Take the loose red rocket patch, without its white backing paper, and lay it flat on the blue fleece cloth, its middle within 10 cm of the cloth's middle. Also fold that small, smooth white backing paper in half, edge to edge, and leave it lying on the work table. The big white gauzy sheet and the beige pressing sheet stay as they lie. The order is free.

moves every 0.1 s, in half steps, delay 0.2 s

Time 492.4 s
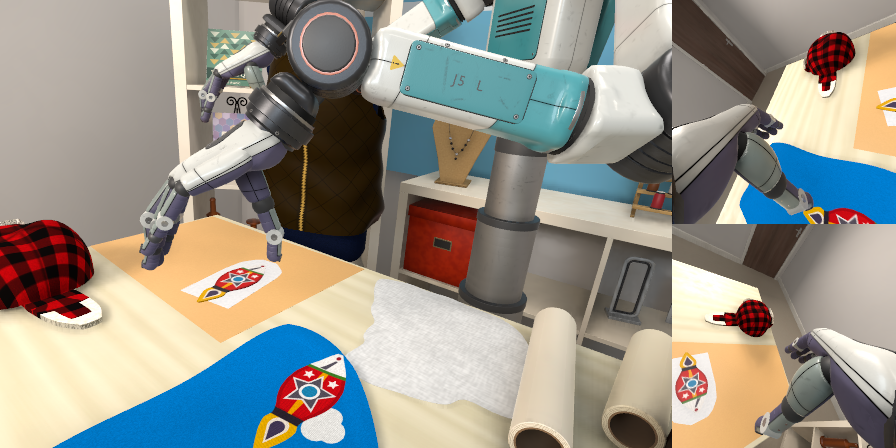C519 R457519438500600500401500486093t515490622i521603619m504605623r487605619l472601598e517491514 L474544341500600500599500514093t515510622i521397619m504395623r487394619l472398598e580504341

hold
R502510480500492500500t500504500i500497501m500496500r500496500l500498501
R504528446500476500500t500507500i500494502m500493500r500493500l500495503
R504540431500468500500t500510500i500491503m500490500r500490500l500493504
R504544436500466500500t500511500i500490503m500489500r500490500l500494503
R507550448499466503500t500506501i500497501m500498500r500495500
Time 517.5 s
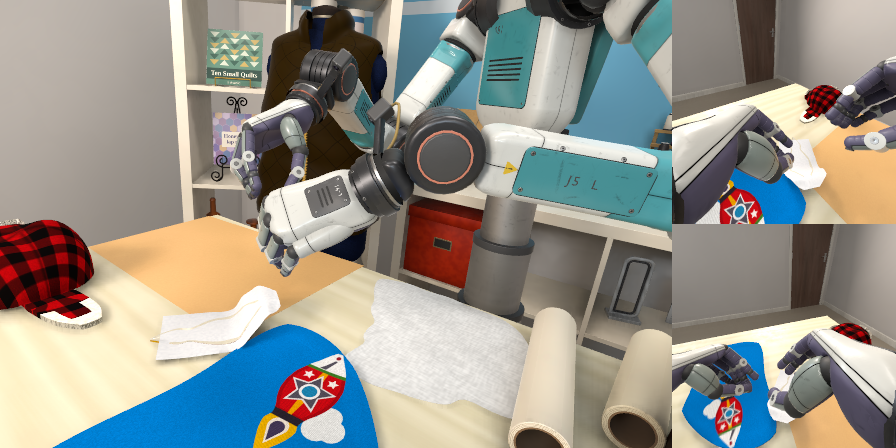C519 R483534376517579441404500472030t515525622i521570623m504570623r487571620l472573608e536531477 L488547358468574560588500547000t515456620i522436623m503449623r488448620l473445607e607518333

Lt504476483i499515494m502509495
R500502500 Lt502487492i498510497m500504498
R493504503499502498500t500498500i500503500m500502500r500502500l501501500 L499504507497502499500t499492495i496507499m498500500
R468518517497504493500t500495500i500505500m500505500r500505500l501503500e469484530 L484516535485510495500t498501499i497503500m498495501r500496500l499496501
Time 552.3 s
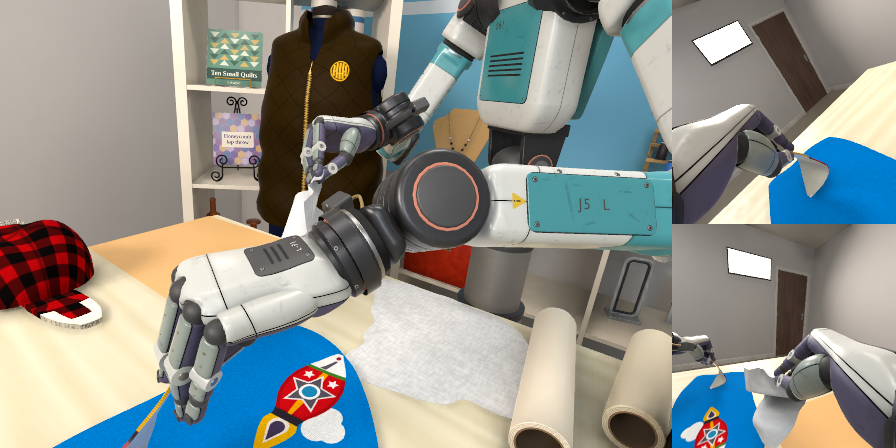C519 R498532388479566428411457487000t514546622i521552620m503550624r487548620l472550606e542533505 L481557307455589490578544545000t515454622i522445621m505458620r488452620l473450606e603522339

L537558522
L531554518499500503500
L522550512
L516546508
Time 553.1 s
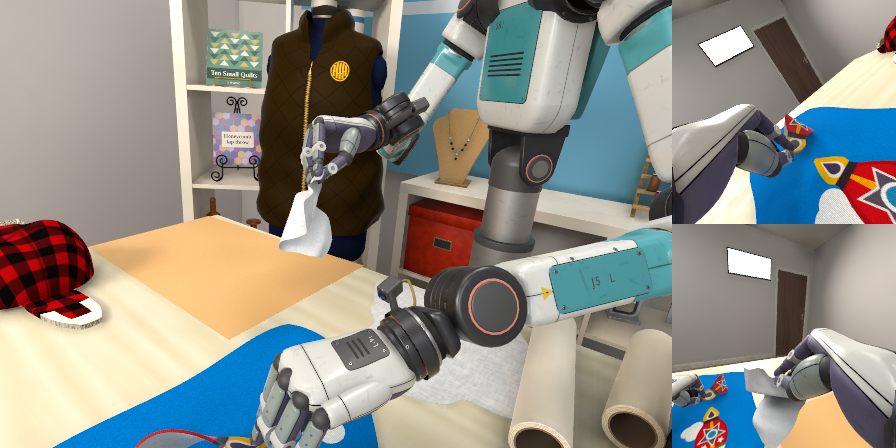C519 R498532388479566428411457487000t514546622i521552620m503550624r487548620l472550606e542533505 L493579314453587488576547544000t515454622i522445621m505458620r488452620l473450606e611530352

hold
hold
hold
Lt506464475i497524489m501505497r499498500l499498500
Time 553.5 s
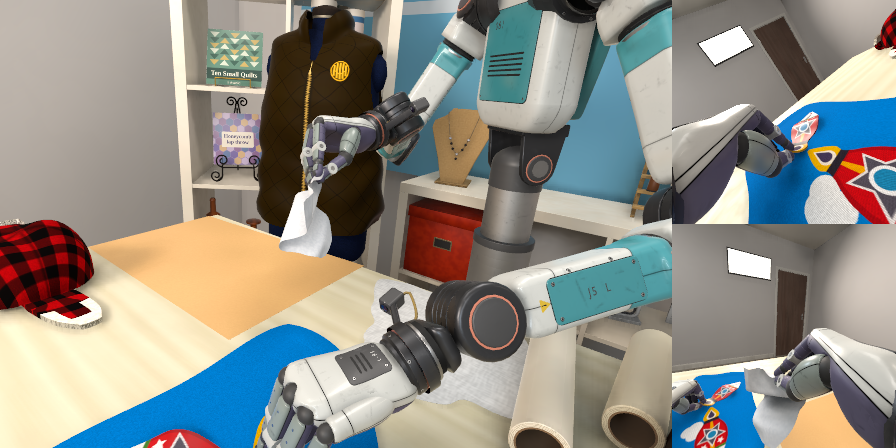C519 R498532388479566428411457487000t514546622i521552620m503550624r487548620l472550606e542533505 L494581315453587488576547544000t515454622i523445621m505458620r488452620l473450606e611531353

Lt503483489i498511496m499493501r499491501l497492502
Lt500507499i499496501m499483503r499485500l499485502
Lt500517501i500490502m499481503r500482501l501488501
Lt500520501i500489501m500485502r501490499l501491500
Li499491501m501489501r501495499l501495500
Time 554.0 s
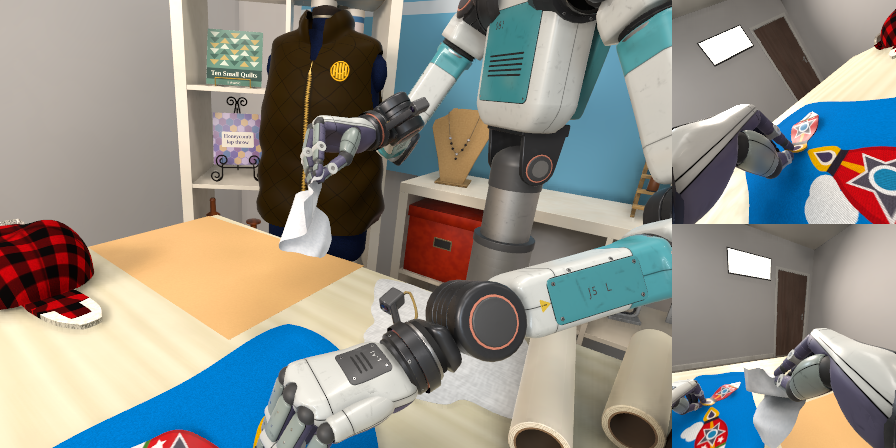C519 R498532388479566428411457487000t514546622i521552620m503550624r487548620l472550606e542533505 L493581315453587488576547544000t515456620i522442622m504449621r487442620l471440608e611531353

Lt500505500i499497500l500495500
Lr500499500
L509490505t500498500i500501500m500499500
L522474512
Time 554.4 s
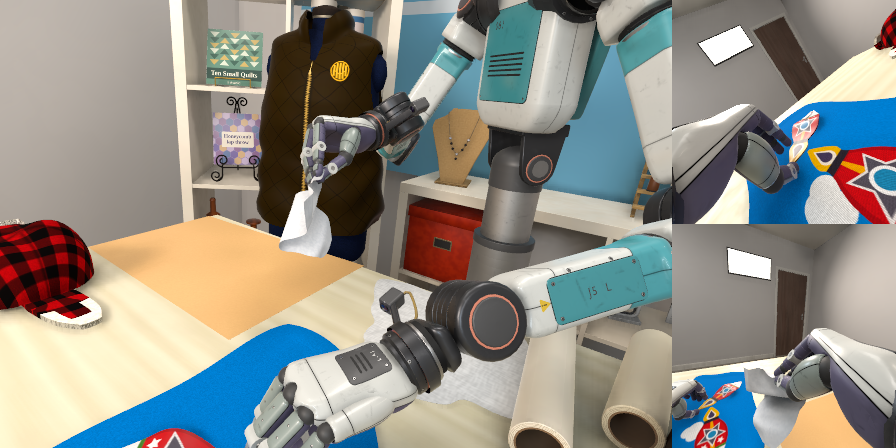C519 R498532388479566428411457487000t514546622i521552620m503550624r487548620l472550606e542533505 L493581314453587488576547544024t515473622i521433623m504434623r488434619l472432608e611531353

L527460517502504499500
L519452514505510496500
L507450512507516495500
L501452513507518495500
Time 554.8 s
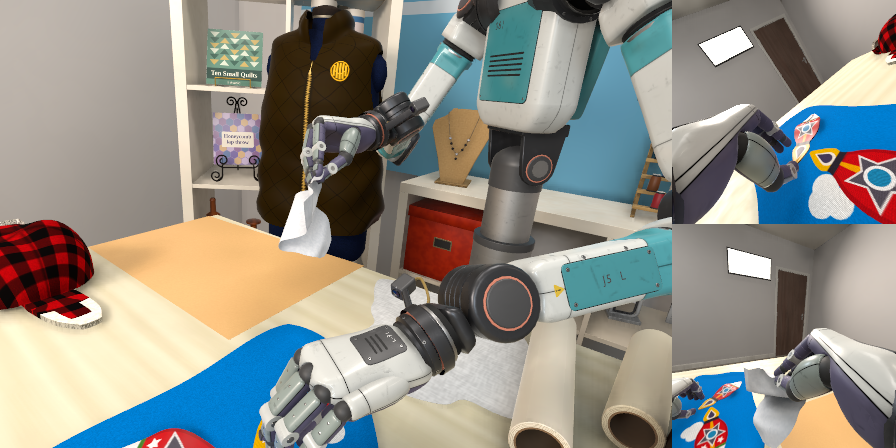C519 R498532388479566428411457487000t514546622i521552620m503550624r487548620l472550606e542533505 L498575317453588490578546543022t515471622i521434623m504434623r488433619l472431608e618527349

L502464510505514496500
L502484506503506497500e502488488
L501496502e501522523
Le498534538
